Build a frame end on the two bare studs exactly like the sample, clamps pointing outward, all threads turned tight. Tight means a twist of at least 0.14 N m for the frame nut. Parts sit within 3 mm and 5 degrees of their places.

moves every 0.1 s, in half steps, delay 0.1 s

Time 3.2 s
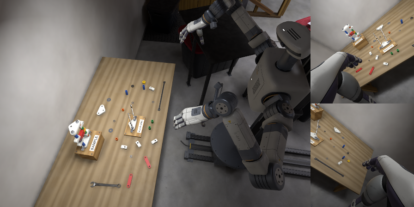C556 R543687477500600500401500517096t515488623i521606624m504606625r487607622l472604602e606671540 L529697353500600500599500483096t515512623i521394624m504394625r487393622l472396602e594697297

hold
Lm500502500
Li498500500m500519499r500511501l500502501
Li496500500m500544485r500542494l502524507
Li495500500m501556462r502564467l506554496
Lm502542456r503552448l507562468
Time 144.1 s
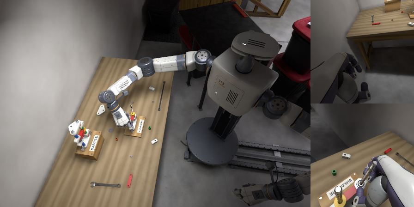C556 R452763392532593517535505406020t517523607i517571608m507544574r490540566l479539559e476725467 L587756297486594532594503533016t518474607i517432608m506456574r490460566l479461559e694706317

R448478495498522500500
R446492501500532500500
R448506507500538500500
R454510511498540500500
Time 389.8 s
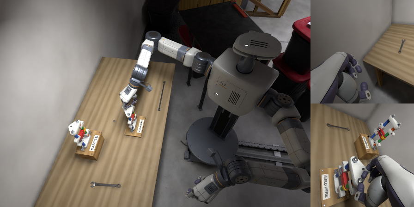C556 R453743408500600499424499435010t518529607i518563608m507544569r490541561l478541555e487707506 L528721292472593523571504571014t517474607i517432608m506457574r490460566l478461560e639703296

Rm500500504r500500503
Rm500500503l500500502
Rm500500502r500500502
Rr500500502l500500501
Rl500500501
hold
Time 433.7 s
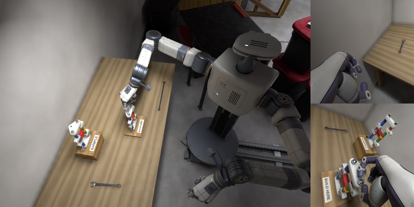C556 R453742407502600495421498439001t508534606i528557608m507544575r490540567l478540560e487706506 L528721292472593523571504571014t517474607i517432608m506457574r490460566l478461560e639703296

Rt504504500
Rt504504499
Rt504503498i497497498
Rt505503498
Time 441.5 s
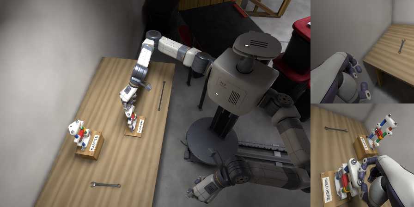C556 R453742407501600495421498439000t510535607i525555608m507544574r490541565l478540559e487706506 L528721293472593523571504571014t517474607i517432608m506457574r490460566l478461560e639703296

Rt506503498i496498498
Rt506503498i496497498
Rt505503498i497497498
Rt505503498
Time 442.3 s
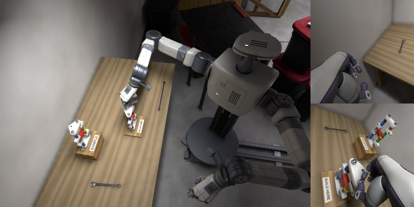C556 R453742407502600495421498439004t518533607i518559608m507545574r490541566l478540560e487706506 L528721293472593523571504571014t517474607i517432608m506457574r490460566l478461560e639703296

Rt493500500i506500500
Rt490502500i510497500
Rt490502500i508496500
Rt495503500i504495499
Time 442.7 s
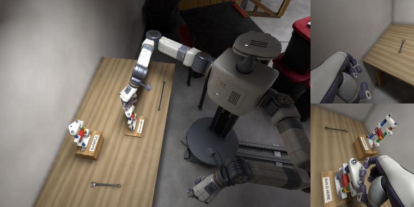C556 R453742407502600495421498439005t511532607i526560608m507545574r490541566l478540560e487706506 L528721293472593523571504571014t517474607i517432608m506457574r490460566l478461560e639703296

Rt500504500i499495499
Rt504506499i496494498
Rt505505499i496495499
hold
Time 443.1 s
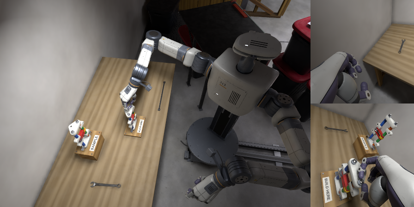C556 R453742407501600495421498439000t509536607i526555608m507545574r490541566l478540560e487706506 L528721293472593523571504571014t517474607i517432608m506457574r490460566l478461560e639703296

R500500500t504503499
Rt505503498i497497498
Rt506502498i496498498
Rt507502498i496498498
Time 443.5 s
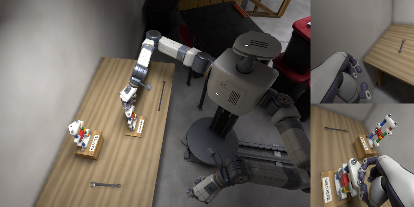C556 R453742407501600495421498439000t511535608i524555609m507545574r490541566l478540560e487706506 L528721292472593523571504571014t517474607i517432608m506457574r490460566l478461560e639703296

Rt506503498i496497498
Rt505503498i497497498
Rt504503498
Rt503499500i499500499
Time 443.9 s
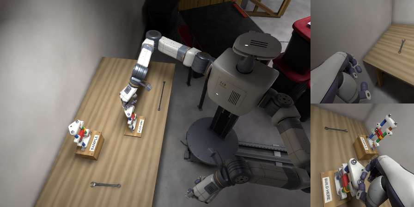C556 R453742407502600495421498439002t517534607i519557609m507545574r490541566l478540560e487706506 L528721292472593523571504571014t517474607i517432608m506457574r490460566l478461560e639703296

Ri499503499
Rt502497499i500505499
Rt499498500
Rt495499500i505502500
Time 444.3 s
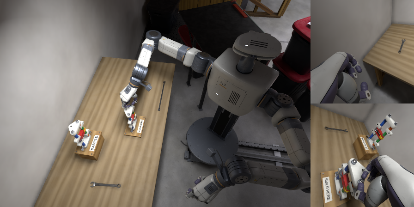C556 R453742407502600495421498439006t519532606i518561608m507545574r490541566l478540560e487706506 L528721292472593523571504571014t517474607i517432608m506457574r490460566l478461560e639703296

Rt490501500i508498500
Rt489502500i509496500
Rt493502500i505495500
R500498500t499504500i501495500
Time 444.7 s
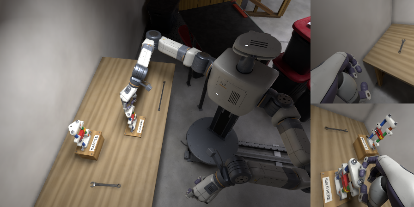C556 R453742407502600495421498439004t507533606i528558608m507545574r490541566l478540560e487706506 L528721292472593523571504571014t517474607i517432608m506457574r490460566l478461560e639703296

Rt503506500i497494499
Rt504506499i496494498
Rt504504499
Rt504503499i497497499
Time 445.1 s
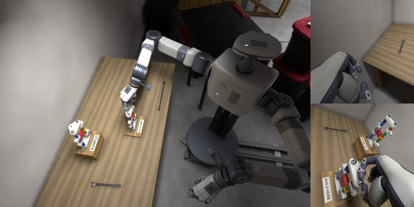C556 R453741407501600495421498439000t508536607i526555608m507545574r490541566l478540560e487706506 L528721293472593523571504571014t517474607i517432608m506457574r490460566l478461560e639703296

Rt505502498i497497498
Rt506502498i497498498
Rt506502498i496497498
Rt506503498i496498498
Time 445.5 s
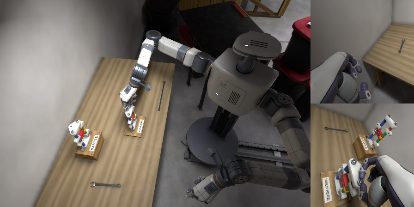C556 R453742407502600495421498439001t513534607i523556608m507545574r490541566l478540560e487706506 L528721293472593523571504571014t517474607i517432608m506457574r490460566l478461560e639703296

Rt506503498i496497498
hold
Rt504503498
Rt502499499i500502499
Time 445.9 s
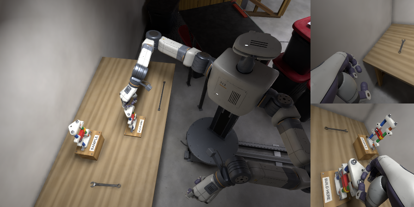C556 R453742407502600495421498439002t517534607i519557608m507545574r490541566l478540560e487706506 L528721293472593523571504571014t517474607i517432608m506457574r490460566l478461560e639703296

Rt502498499i500505499
Rt500497500
Rt496498500i502503500
Rt492500500i507499500
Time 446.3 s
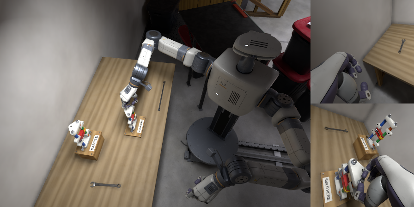C556 R453742407502600495421498439007t518531606i519562607m507545574r490541566l478540560e487706506 L528721292472593523571504571014t517474607i517432608m506457574r490460566l478461560e639703296

Rt489502500i509497500
Rt492503500i507496500
Rt496503500i502495500
Rt502505500i499494499
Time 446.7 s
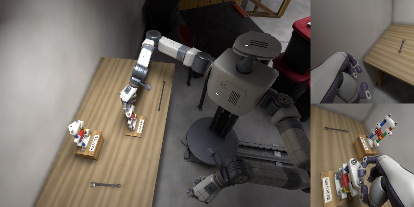C556 R453742407502600495421498439004t507533606i528558608m507545574r490541566l478540560e487706506 L528721292472593523571504571014t517474607i517432608m506457574r490460566l478461560e639703296

Rt504506499i496494498
Rt505505500
Rt504503499i497497499
Rt504503499i497497499
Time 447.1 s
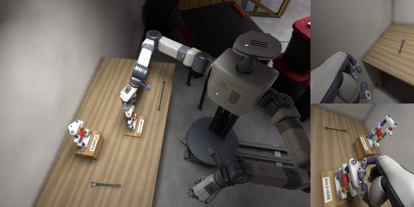C556 R453741407501600495421498439000t509536607i525555608m507545574r490541566l478540560e487706506 L528721293472593523571504571014t517474607i517432608m506457574r490460566l478461560e639703296

Rt505502498i497497498
Rt506502498i497498498
Rt506503498i496498498
R500502500t506503498
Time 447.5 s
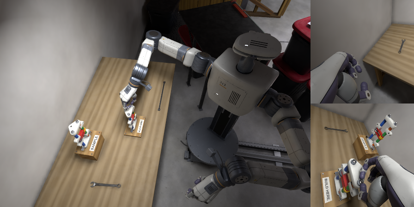C556 R453742407502600495421498439001t514534607i522556608m507545574r490541566l478540560e487706506 L528721293472593523571504571014t517474607i517432608m506457574r490460566l478461560e639703296

Rt505503498i497497498
hold
Ri499497498
Rt502501499i500500499
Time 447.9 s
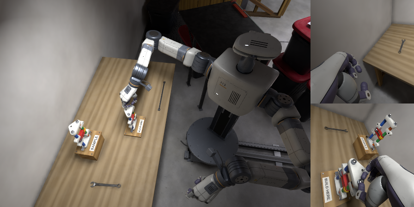C556 R453742407502600495421498439002t517534607i518557608m507545574r490541566l478540560e487706506 L528721293472593523571504571014t517474607i517432608m506457574r490460566l478461560e639703296

Rt502498500i500504500
Rt501497500i499505500
hold
Ri500502500
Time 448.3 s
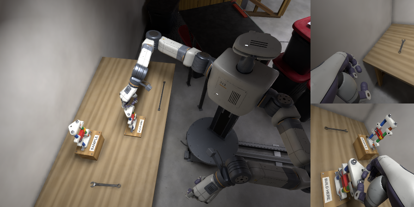C556 R453742407502600495421498439007t519531607i518561608m507545574r490541566l478540560e487706506 L528721292472593523571504571014t517474607i517432608m506457574r490460566l478461560e639703296

Rt499500500
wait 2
Rt500499500i500501500m500499500
Ri499502500l501499500
Rt500504500i500495500
Rt499505500i500495500
hold
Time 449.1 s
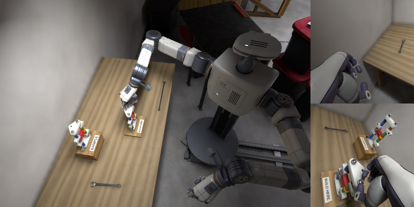C556 R453742407502600495421498439004t518533607i518559608m507544574r490541566l479539560e487706506 L528721292472593523571504571014t517474607i517432608m506457574r490460566l478461560e639703296

Rt500499499i501495500
Ri500495500
Ri500495500
Rt500501499i500499498m500500499r500500499
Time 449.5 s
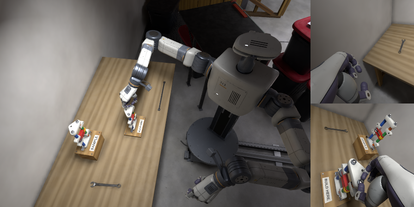C556 R453742407501600495421498439003t518532606i518556608m507544574r490541566l479539560e487706506 L528721292472593523571504571014t517474607i517432608m506457574r490460566l478461560e639703296

Rt500503499i500499498m500500497r500500497l500500498
hold
Rt500503499i501497498m500500497r500500497l501500497
Ri501496498m500500497r500500497
Rm500500497l500501498
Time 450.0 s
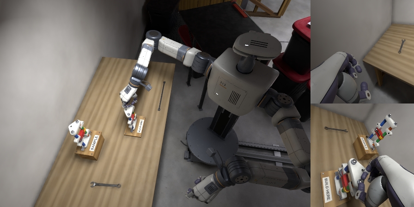C556 R453742407502600495421498439002t518533606i519557608m507544571r490541563l479539557e487706506 L528721293472593523571504571014t517474607i517432608m506457574r490460566l478461560e639703296

hold
Rm500500498r500501498l500501498
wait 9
Ri500499499m500500501r500500501l500500501
Rt500498500i500504500m500500502r500500502l500500502
Ri501505500m500500503r500500503
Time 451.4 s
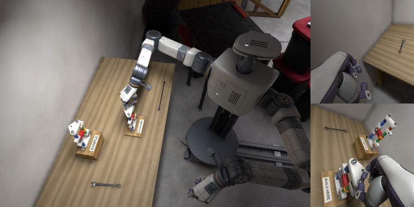C556 R453742407502600495421498439002t518533606i519557608m507544568r491541560l479540555e487706506 L528721293472593523571504571014t517474607i517432608m506457574r490460566l478461560e639703296

Rt497498500i504504500m500500503l500500502
Rt492500500i507500500m500500503r500500502l501500502
Rt490502500i508497500r500500502
Ri506496500m500500502l501500502
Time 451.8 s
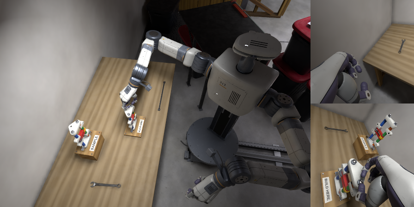C556 R453742407502600495421498439006t515532606i523561608m507544571r491541563l479540557e487706506 L528721292472593523571504571014t517474607i517432608m506457574r490460566l478461560e639703296

Rt498503500i502495500r500500502
Rt502505499i498494499
Rt504506499i496494499m500501501
Rt504504500
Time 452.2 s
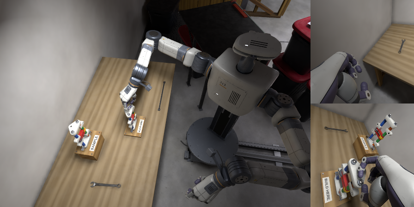C556 R453742407502600495421498439000t509536606i527554608m507544573r491541565l479540559e487706506 L528721292472593523571504571014t517474607i517432608m506457574r490460566l478461560e639703296

Rt504503499l500500501
Rt505503499i497497498m500500501r500500501
Rt505503498i496498498
Rt506503498i496498498
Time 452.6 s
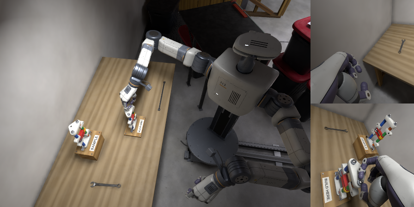C556 R453742407501600495421498439000t510535607i525555609m507545574r491541566l479540560e487706506 L528721293472593523571504571014t517474607i517432608m506457574r490460566l478461560e639703296

Rt506503498i496497498
Rt506503498i497497498
Rt505503498i497497498
Rt504504498
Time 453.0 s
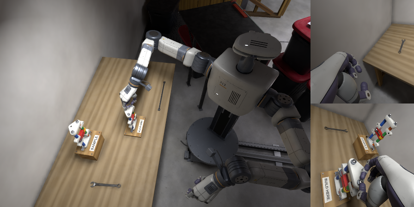C556 R453742407502600495421498439002t516534607i520557609m507545574r491541566l479540560e487706506 L528721293472593523571504571014t517474607i517432608m506457574r490460566l478461560e639703296

Rt502499499i499501499
Rt502498499i500504499
Ri499505499
Rt498498500i502504500
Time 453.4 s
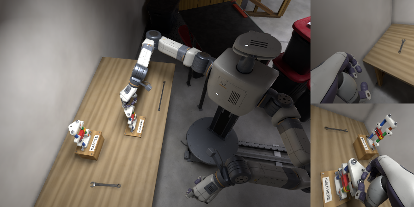C556 R453742407502600495421498439004t519532606i518559608m507545574r491541566l479540560e487706506 L528721293472593523571504571014t517474607i517432608m506457574r490460566l478461560e639703296

Rt494500500i506501500
R500500500t490501500i509498500
Rt490502500i508496500
Rt494503500i504495500
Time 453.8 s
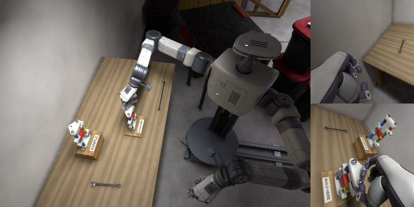C556 R453742407502600495421498439006t513532606i524561608m507545574r491541566l479540560e487706506 L528721292472593523571504571014t517474607i517432608m506457574r490460566l478461560e639703296

Rt500505500i500494500
Rt504506499i497494499
Rt505505500i496495499
Rt504503499
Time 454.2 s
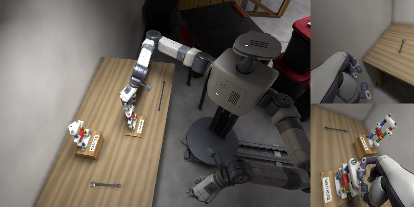C556 R453742407501600495421498439000t509536606i527554608m507545574r491541566l479540560e487706506 L528721293472593523571504571014t517474607i517432608m506457574r490460566l478461560e639703296

Rt504503499
Rt505503498i497497498
Rt506503498i497498498
Rt507503498i496498498
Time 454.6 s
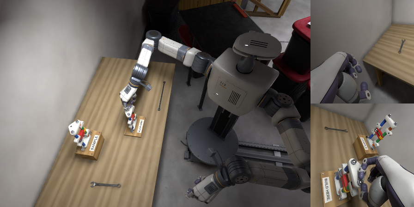C556 R453742407501600495421498439000t511535607i525555609m507545574r491541566l479540560e487706506 L528721293472593523571504571014t517474607i517432608m506457574r490460566l478461560e639703296

Rt507503498i496498498
Rt506503498i496497498
Rt505504498
Rt503504498
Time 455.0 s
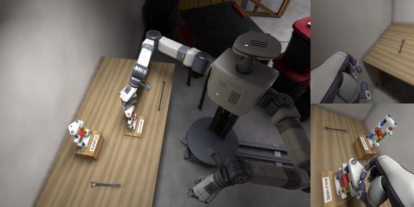C556 R453742407502600495421498439002t517534607i519557609m507545574r491541566l479540560e487706506 L528721292472593523571504571014t517474607i517432608m506457574r490460566l478461560e639703296

Rt502502498i500499498
Rt502499499i500503499
Rt502497499i500505499
Ri499504500
Rt500498500i500502500
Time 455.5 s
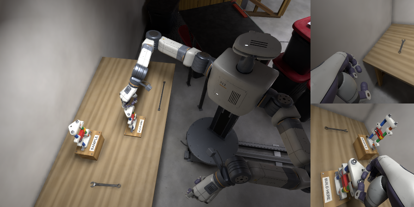C556 R453742407502600495421498439005t519532606i518560608m507545574r491541566l479540560e487706506 L528721293472593523571504571014t517474607i517432608m506457574r490460566l478461560e639703296

Rt499500500
hold
Rt501500500
Rt500499500i500501500m500499500r500499500
Rt499499501i499502500m499499500l500499500
hold
R500500500498498498500r499500500
R500500500494494498500
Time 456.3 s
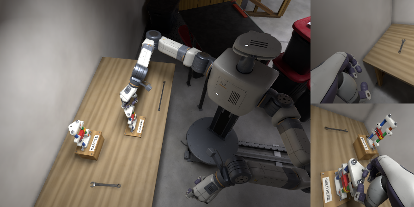C556 R453742407502600495421498438008t518530607i518563608m506544574r490540566l479539560e487706506 L528721292472593523571504571014t517474607i517432608m506457574r490460566l478461560e639703296

R500502502490490496500
R502504502488488494500
R502504502488488494500
R500504502492490496500
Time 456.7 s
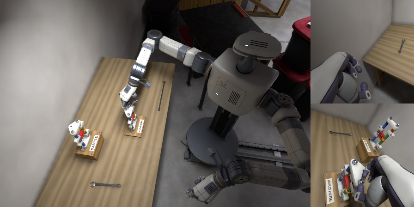C556 R454742407505599489425496434008t518530607i518563608m506544574r490540566l479539560e489707509 L528721293472593523571504571014t517474607i517432608m506457574r490460566l478461560e639703296

R500504500494494498500
hold
hold
hold
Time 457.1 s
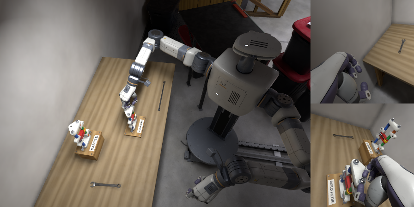C556 R454743407507599485428495431008t518530607i518563608m506544574r490540566l479539560e491708511 L528721292472593523571504571014t517474607i517432608m506457574r490460566l478461560e639703296

Rt500505500i501495500
R500500500502500502500
Ri501495500
Rt499501500i500495500
R500500500500512500500t500501498i500496498r500500499l500500499
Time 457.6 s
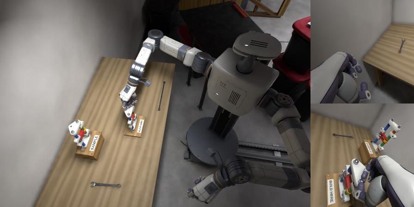C556 R454743407506599486428495431002t518534607i519559608m506544574r490540566l479539560e491708511 L528721293472593523571504571014t517474607i517432608m506457574r490460566l478461560e639703296

R500500502500524500500t501509494i502490493m500500497r500500497l500500498
R500500502500530500500t502516490i503484489l501500497
R502500502500530500500t503518489i504483488m500500497r500500497
R502500500500532500500t502519489i503481488m500500497r500500497l501501497
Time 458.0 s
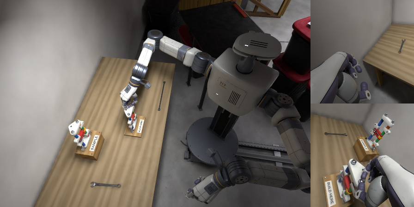C556 R454743407503599485417495445001t518535606i519558608m506544571r490540563l479539557e490707510 L528721292472593523571504571014t517474607i517432608m506457574r490460566l478461560e639703296

R502500500500532500500t502519489i503481487m500500497r500500497
R502500500500532500500m500500497r500500497l500500498
R502500502500528500500m500500497r500500497l500500498
R502500502500518500500
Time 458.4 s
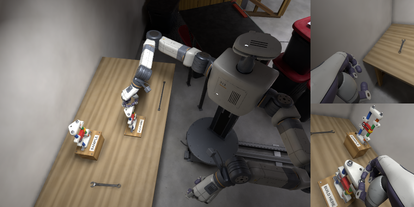C556 R454743407500599484407494462001t517535606i519558609m506544568r490540560l479540555e488707507 L528721292472593523571504571014t517474607i517432608m506457574r490460566l478461560e639703296

R500500500500508500500m501500497r500501497l500501498
hold
Rm500500497l500501498
hold
R500500502500508500500m500501498r500501499l500501499
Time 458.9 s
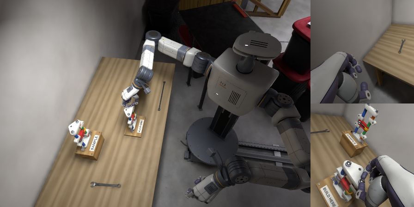C556 R454743407500599484405494468001t517535606i519558609m507544564r490541557l478541552e487706506 L528721293472593523571504571014t517474607i517432608m506457574r490460566l478461560e639703296

R502500502500524500500
R502500502500536500500
R502500500500540500500r499501499
R502500500500540500500
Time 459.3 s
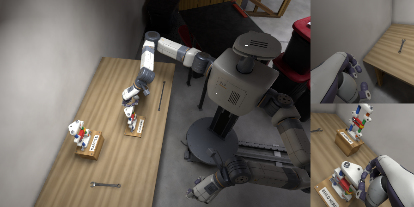C556 R454743407497599484402494481002t517535606i519558609m507545563r490542557l478542551e485705503 L528721292472593523571504571014t517474607i517432608m506457574r490460566l478461560e639703296

R502500500500540500500
R502500502500532500500e485484470
hold
hold
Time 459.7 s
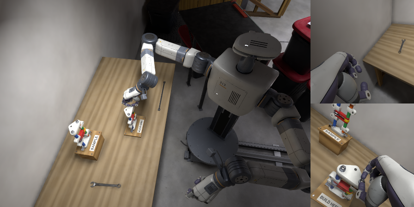C556 R454743407493599485400494507002t517535606i519558609m507545563r489542556l478542551e481703496 L528721292472593523571504571014t517474607i517432608m506457574r490460566l478461560e639703296

hold
R502500500500514500500
R502500500500528500500
R502500500500524500500
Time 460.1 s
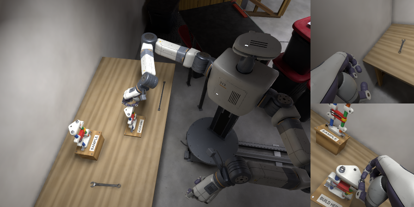C556 R454743407492599486401494515002t517535606i519558609m507545563r489542556l478542551e480702493 L528721292472593523571504571014t517474607i517432608m506457574r490460566l478461560e639703296

hold
hold
hold
Rt502510495i502489494
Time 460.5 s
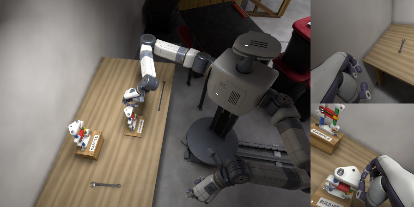C556 R454743407491599486403494522002t517535606i519558609m507545563r489542556l478542551e479701492 L528721292472593523571504571014t517474607i517432608m506457574r490460566l478461560e639703296

Rt499500500i500499500
Rt500498500i500502500
Rt500495500i499505500
Rt500495501
Rt500498500
